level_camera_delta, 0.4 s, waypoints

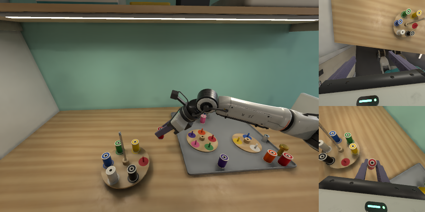R 5 372 414, -56 77 31, 48 -1 87, 30. L -355 175 100, 0 100 0, 94 0 34, 128. Base. Head -20 30. Camera 472, 0 50 87, 100 0 0

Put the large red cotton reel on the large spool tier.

R467492434500492500492 L500500500500500500500 B500500500 E501500
